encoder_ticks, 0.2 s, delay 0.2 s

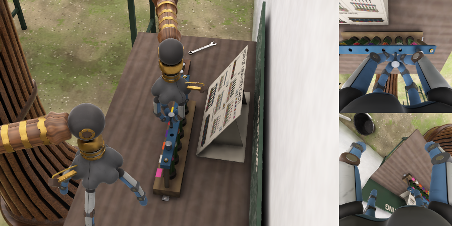R joints 86 94 -82 104 96 -97 -71, 558 -595 380, 0 0 -100, 0 100 0, 195, tips 0 -110 179, 109 0 179, 0 109 179, -109 0 179. L joints 4 91 -93 81 -88 87 31, 668 -162 264, -1 1 -100, 70 -71 -2, 18, tips 0 19 179, 19 0 179, 0 -19 179, -19 0 179. Torso joints 414. Base. Camera 858 -1196 1328, -13 69 -71, 99 17 -2
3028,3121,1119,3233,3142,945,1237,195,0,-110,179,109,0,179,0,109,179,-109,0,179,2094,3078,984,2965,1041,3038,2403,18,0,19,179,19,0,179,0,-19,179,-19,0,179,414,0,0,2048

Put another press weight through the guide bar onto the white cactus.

3028,3122,1120,3234,3143,945,1238,195,0,-110,179,109,0,179,0,109,179,-109,0,179,2069,3074,981,2937,1034,3029,2401,4,0,11,174,7,0,173,0,-8,172,-5,0,173,414,0,0,2048
